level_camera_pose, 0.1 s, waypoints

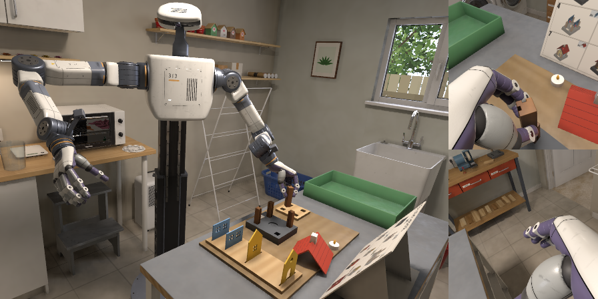R -320 345 728, 76 64 -3, -4 0 -100, 96, tips 15 -12 123, 21 106 124, 4 106 125, -13 107 122, -28 104 102. L 296 493 1088, 11 87 -48, -97 -1 -23, 16, tips 15 -31 125, 23 -62 126, 6 -62 126, -10 -42 56, -22 -42 51. Base. Camera 1515, 2 29 96, 100 -7 0
R420586432576564497496500400096t500500500i500500500m500500500r500500500l500500500 L574623522511587452403499477016t500500500i500500500m500500500r500500500l500500500 B500500500

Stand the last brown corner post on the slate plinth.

R420586432577564497495501400096 L570627515520587455409499459001t500491498i500504499m499505498r501500500l501501501
